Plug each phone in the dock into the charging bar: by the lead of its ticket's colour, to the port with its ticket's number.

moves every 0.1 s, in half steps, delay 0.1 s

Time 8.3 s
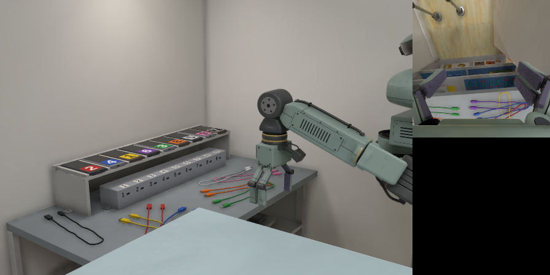C514 R543608530500600500431500427120e614584489

hold
B504502500
B515507500
B530513500
B542518500
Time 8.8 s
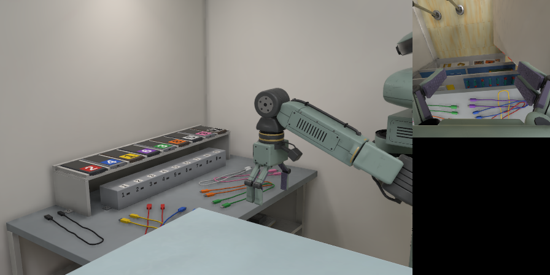C514 R537608532500600500431500427120e608585491

B549521500
B549522500
B545520500
B535515500
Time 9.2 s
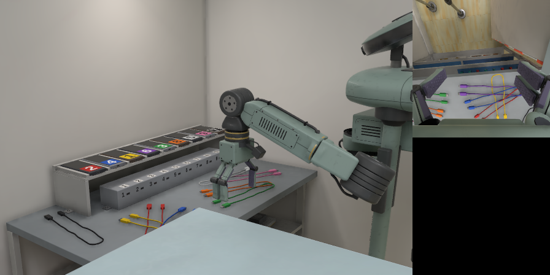C514 R515608540500600500431500427120e586584499

B522509500
hold
hold
hold
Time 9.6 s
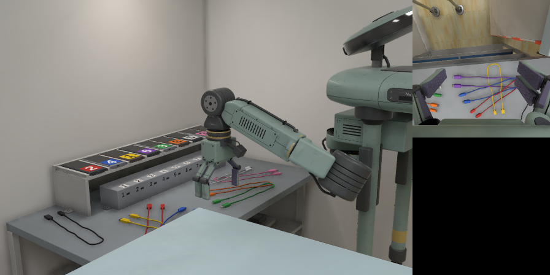C514 R509608543500600500431500427120e580584501

hold
hold
hold
R506502528500504500460e497490503
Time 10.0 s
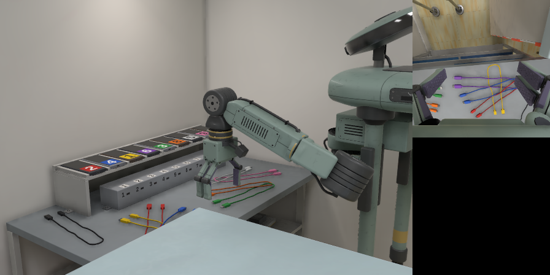C514 R510608542500600500431500427120e581584501

R512506560500510500460e502464509
R517510585500520500460e503440517
R520512596500526500460e488452520
R523512605500530500460e467478520
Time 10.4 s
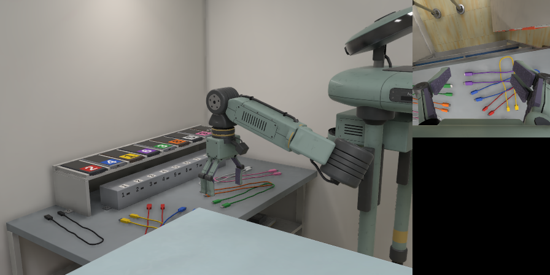C514 R513610559500600499422500437100e579575504

R521514605502530500460e453496521
R523512605502530500460e447494526
R521512603502528500460e444492531
R523512603502528498460e439492538
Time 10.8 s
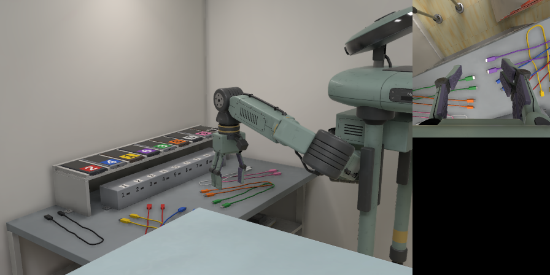C514 R517613579499600499411499454068e571574508

R521512601500528498460e435490543
R521512601500530500500e430496550
R521512601502530500500e427508556
R521512605502530500500e427504564
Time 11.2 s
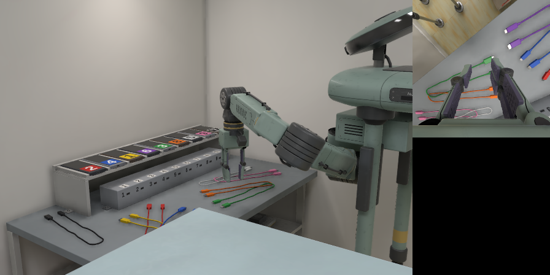C514 R523616605500600499403500478027e552572522

R519512602502528500500e434494570
R521512603502528500500e439492577
R521512601502528500500e444494582
R521512603502530500500e446496589
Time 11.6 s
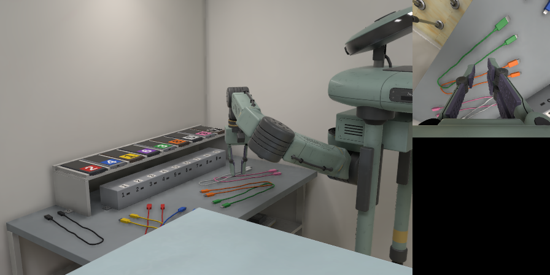C514 R528618627500600499400500499023e538570539

R521512603500530500500e452494592
R523512603502530500500e457498597
R521512603502530500500e463502598
R519512600502528500500e469504598
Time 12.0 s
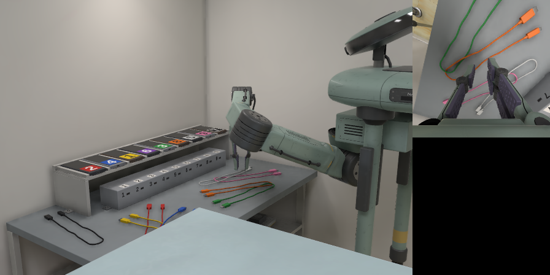C514 R532621647500600499402500520023e531569555

R521512603502530500500e476506603
R521512603502530500500e482508603
R521512603502528500500e488510602
R521512603502528500500e494512603
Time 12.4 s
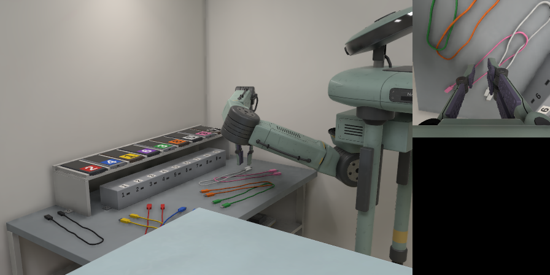C514 R537623670500600499409500541023e525570578

R519512600502528500500e501516600
R519514600502530500500e508516598
R518516596502528500500e513516593
R514522577502522500500e512520576
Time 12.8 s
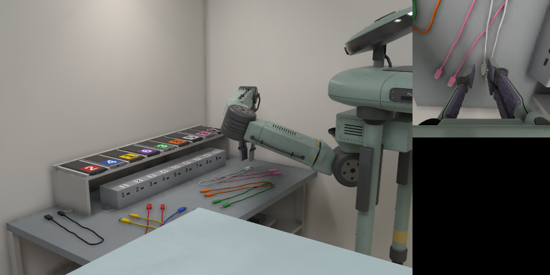C514 R541626692500600499420500560023e525573601

R508528551502514500500e507520544
R503520523
R499506506
R498500500
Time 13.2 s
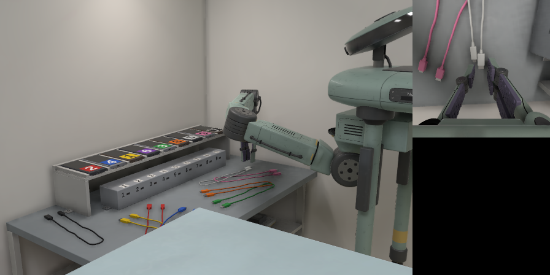C514 R543631702500600500426500567023e527577613

hold
R500502500
R509514508497500503500
R514530513492502507500
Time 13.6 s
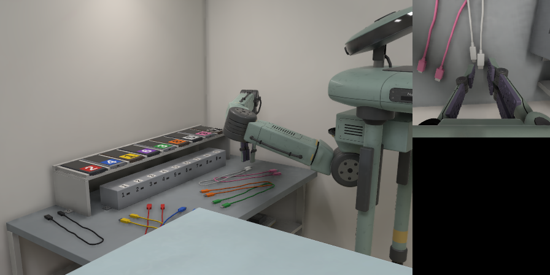C514 R543631702500600500426500567023e527577613

R512534511
R502526502498500502500
R490514488
R480506477e491496474
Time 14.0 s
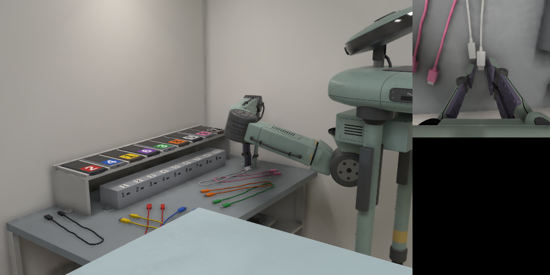C514 R545638703497600496426500567023e528580617

R475500472
R477498475
R487500485
hold
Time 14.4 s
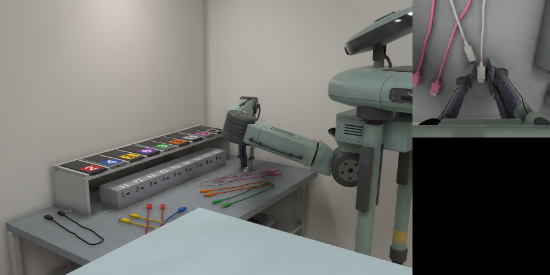C514 R540638698497600497426500567023e526579612

hold
hold
hold
R498500500505500497500
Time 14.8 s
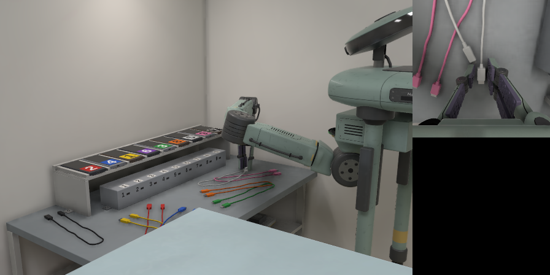C514 R540638698497600496426500567023e526579611

R497500497508500493477
hold
hold
hold
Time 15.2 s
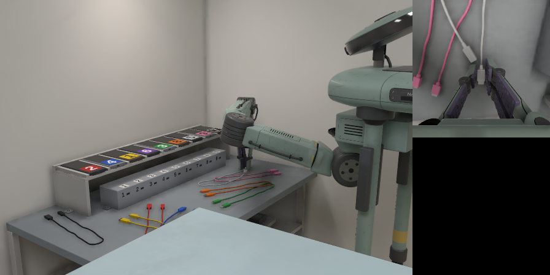C514 R540638697500600500426500567016e525580608

hold
hold
hold
hold
R498472500
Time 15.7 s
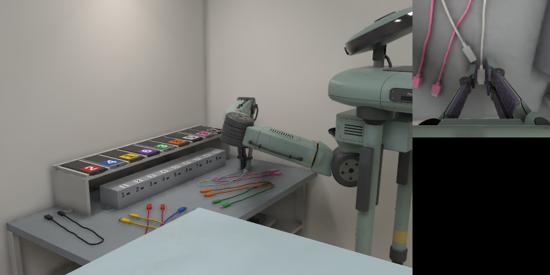C514 R540638697500600500426500567015e525580609

R497446497500494500500e507472495
R488440487500482500500e507464485
R478450477500470500500
R466466466500462500500
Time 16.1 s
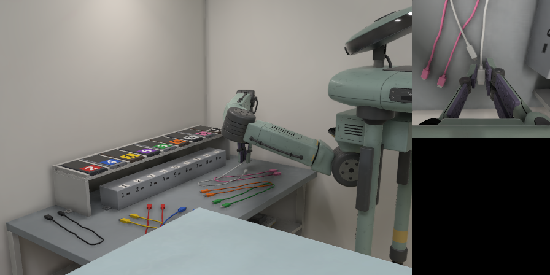C514 R538627696500600500420500560015e526574605

R462484459500462498500
R459494454500464500500e494490450
R457498454500464500500e498486451
R458500456500464500500
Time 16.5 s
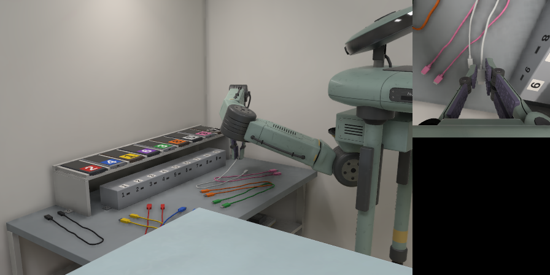C514 R529624686500600500406500535015e525571595

R456500456500462500500
R457500454500462500500
R457500454500464500500e495508456
R458500456500464500500e492520461
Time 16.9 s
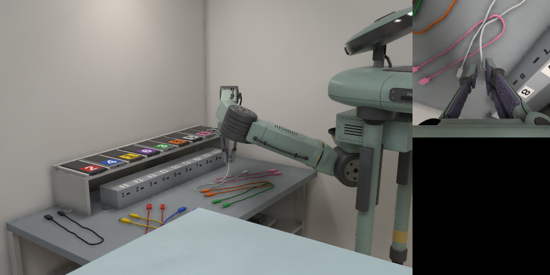C514 R520624676500600501400500507015e524572585

R458502456498464500500
R457502454498464500500
R457500454500464502500
R458500456502464500500
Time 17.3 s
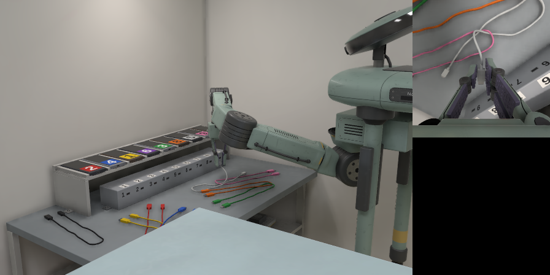C514 R511624668500600501402500483015e524574579

R459500454500464500500e508492463
R457500454500462500500e509488465
R457498454500462502500e509492467
R456500456500464500500e508496471
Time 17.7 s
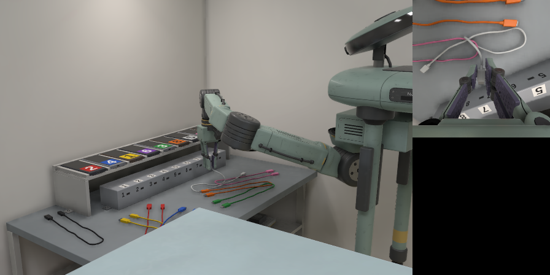C514 R502624658500600501410500456015e525573570

R456502458500464500500
R455504460500464500500
R452508465500464500500
R454518484500470502500
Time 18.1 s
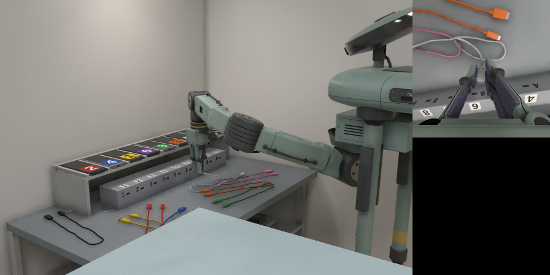C514 R492624648499600501426500432015e526573564

R459524501500478502500
R476516507500488502500e495502515
Re501494504
hold
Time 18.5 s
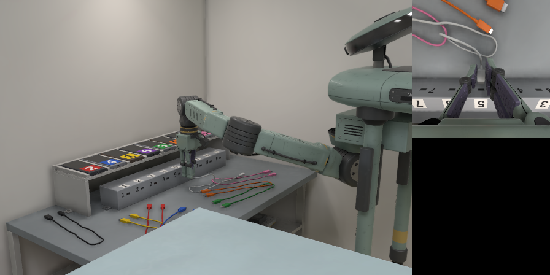C514 R484628647499600501439500421015e525575566

R500500500500500500500
hold
hold
hold
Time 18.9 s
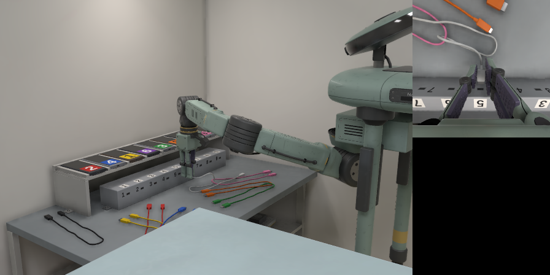C514 R484628647498600501439500420015e526574566

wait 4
R497500503
R492500507
R490500510500498500500
R490500510
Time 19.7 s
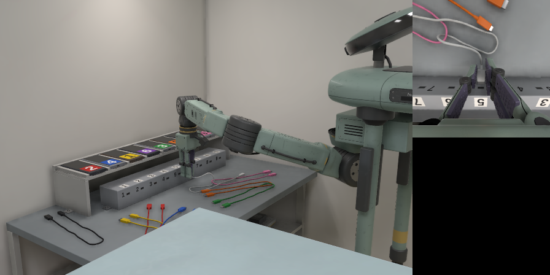C514 R483628648499600501439500420015e525574567

R490500508
R491500506
R490500508
R486500509
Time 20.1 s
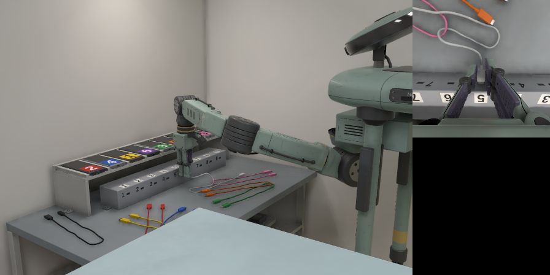C514 R481628649499600500440500420015e524575570

R483502513
R483502515
R485502511
R488502510503500503500
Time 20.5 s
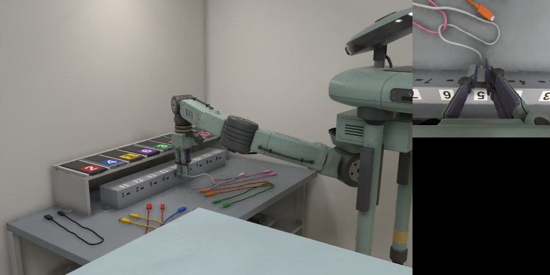C514 R480628650500600499440500420015e524576573

R495502505
R500502500
R502502498
hold
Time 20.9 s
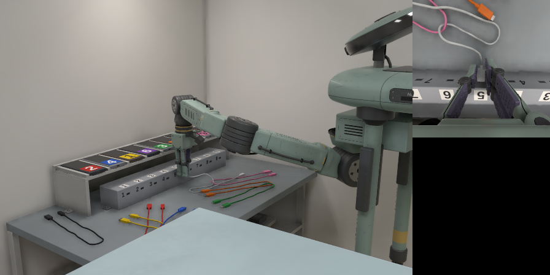C514 R480628650499600501440500420015e524576571

hold
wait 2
R500502500500500500510
hold
hold
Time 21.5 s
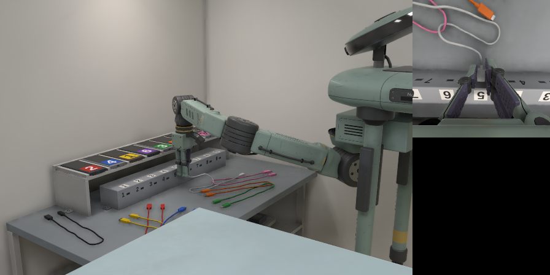C514 R480628650499600501440500420016e524576571

hold
hold
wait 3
R513482497500506500500e506484493
R526466495500514500500e511476488
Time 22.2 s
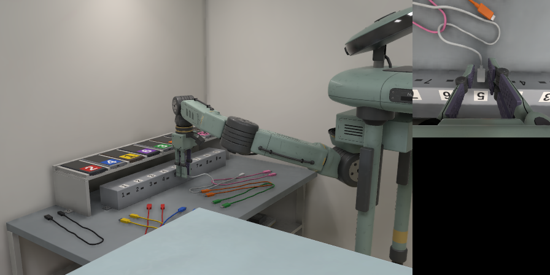C514 R480628650499600501440500420025e524575570

R536468502500526500500e508482490
R542484513500534500500
R543494519498536500500
R542500521498536498500
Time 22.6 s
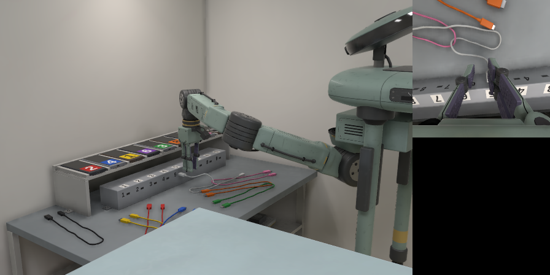C514 R488622652499600501424500434025e525572569

R542502523500536498500
R542504523500536500500e498500508
R544504524500536500500e500496508
R542504523500536498500
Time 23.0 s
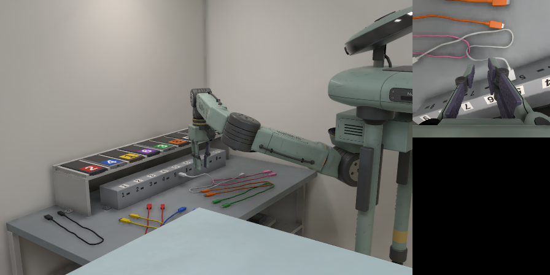C514 R498623657499600501410499457025e525573571

R542504523500538498500
R542504523498536500500
R542504525498536500500
R542504525500536500500
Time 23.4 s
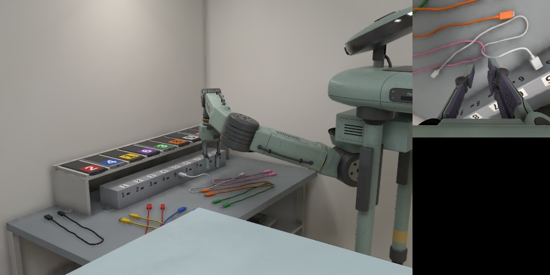C514 R506624661500600501402500481025e524574573

R542506523500536500500e497504514
R542506523500536500500e499500516
R542506523500536498500e497502522
R542506523500536498500
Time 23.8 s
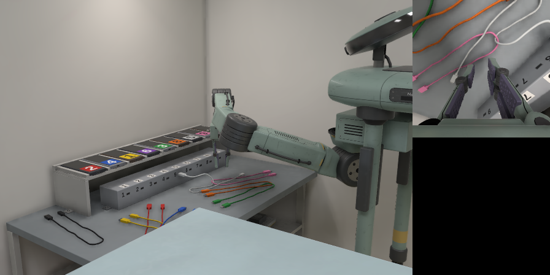C514 R516625667500600500401500512025e523575578

R542506523500536500500
R540506523500536500500
R542506523500536500500
R538510522500534500500
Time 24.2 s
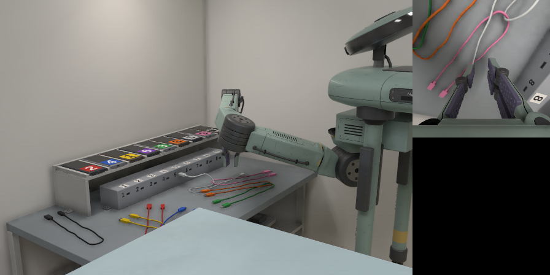C514 R525626672500600500407500536025e522577582

R535520520500530500500e497508522
R525524516500522500500
R513516507500512500500
hold
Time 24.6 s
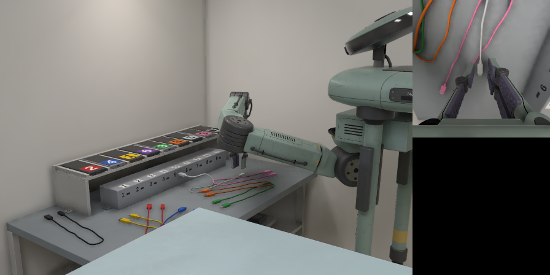C514 R532630676500600500418500557025e522580587

hold
hold
R493482492500500500492
R486468481500502500500
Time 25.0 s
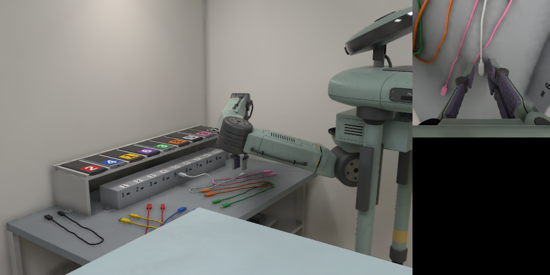C514 R532629675500600500418500557025e522579586

R472478459500506500500
R459500444500508500500e500508443
R463518451500506500500e501512449
R478526471500504500500e499516467
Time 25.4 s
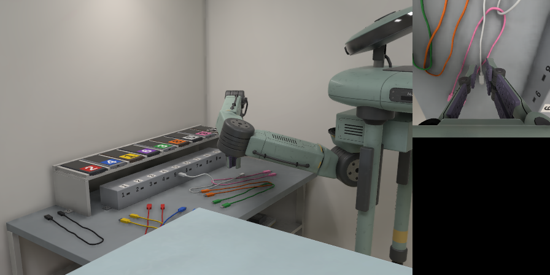C514 R525628666500600500421500561017e522580576

R490520488e499510487
hold
hold
hold
R500518498500500500497
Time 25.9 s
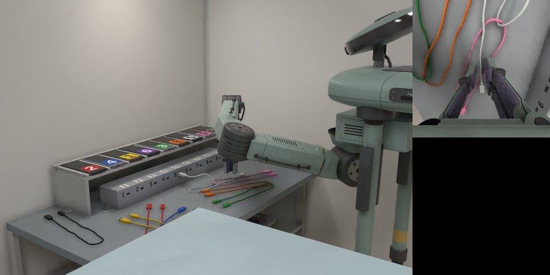C514 R524630664500600500421500562017e522582574

R502538498
R502540500
R500528500
R500514500
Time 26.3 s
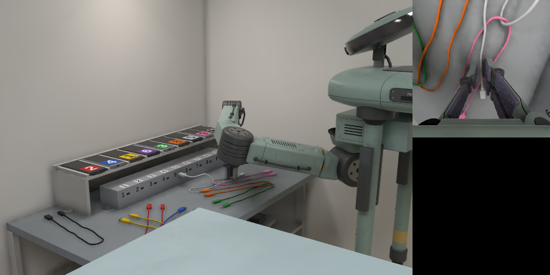C514 R524637664500600500421500562014e521586574

hold
R500504500498500500486
hold
hold
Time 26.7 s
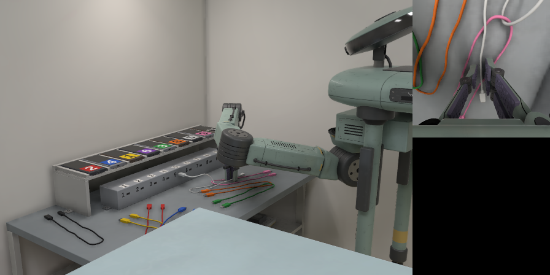C514 R524638664500600500421500562013e521586574

hold
hold
hold
hold
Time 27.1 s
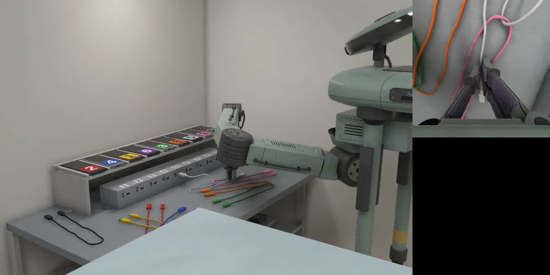C514 R524638664500600500421500562003e521586574

hold
R490484481
R475468462e509482465
R464466447e513482450
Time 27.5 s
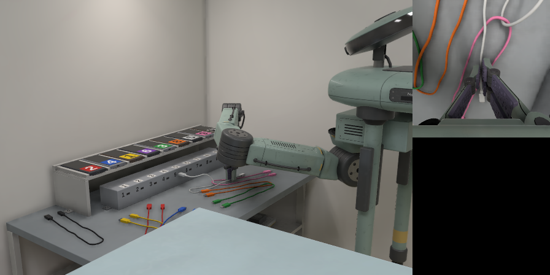C514 R522636661500600500421500562003e522584570

R460474440
R457486435
R455496433
R453500433e516508444
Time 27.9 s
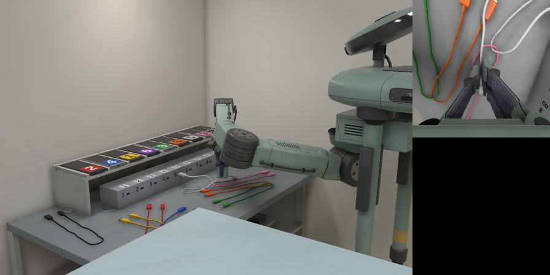C514 R514631650500600500421500562003e524584561

R453500433e520500445
R453500431500500500500
R455500431
R455500433
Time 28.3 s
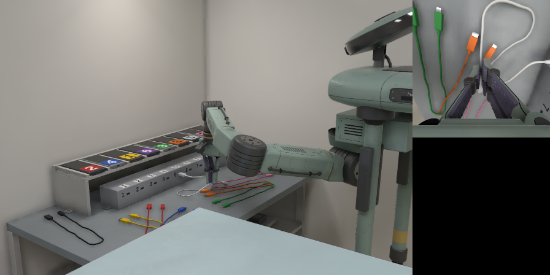C514 R503631633500600500422500562003e529587546

R455500433e521502459
R453502431e521504461
R453508433e520508463
R457518435e517512469
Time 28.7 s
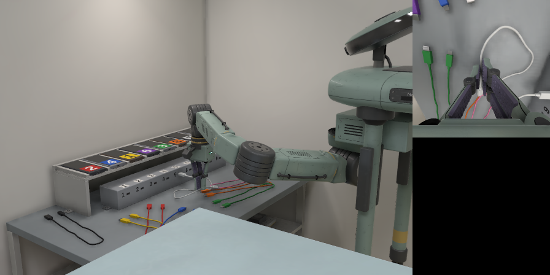C514 R493631618500600500422500562003e533589538

R460526440e514520472
R466526450e513516476
R474524460500500500525
R486512479
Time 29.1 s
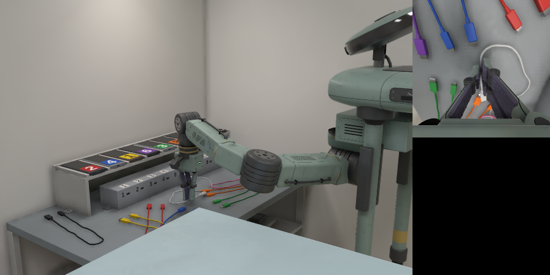C514 R485637605501600500422500562003e536592532

hold
R500500500
R500500500
hold
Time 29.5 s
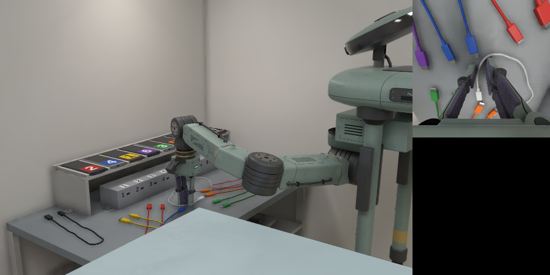C514 R483638604501600500422500562024e536593532

R502496502
R505480507
R509466514500496500500
R522472531498492500500
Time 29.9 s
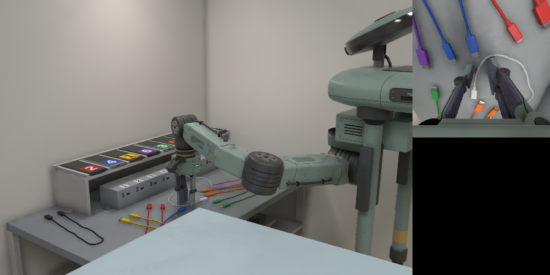C514 R484636604501600500422500562029e536592532

R535484548498492500500e490482520
R536490551500492500500e490484520
R528492541500494500500e493488515
R515496524500496500500
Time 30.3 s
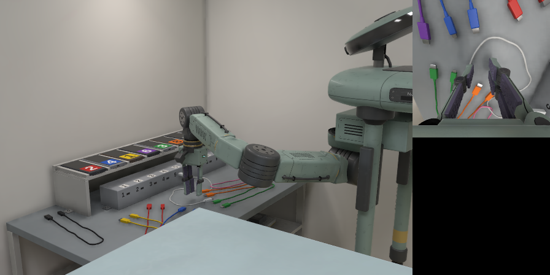C514 R490631613500600500418500557029e534588536

hold
hold
R500500498
hold
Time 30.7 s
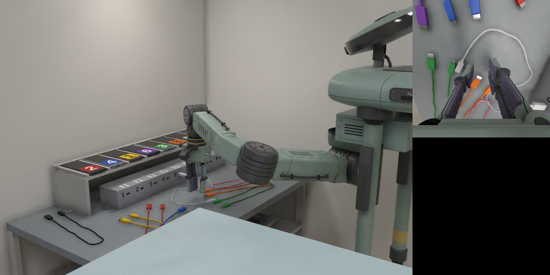C514 R492631616500600499417500556029e533587538

R500498498500502500492
R505486495500506500500e509478494
R510476490502512500500e517464489
R513480486502522500500e518476483
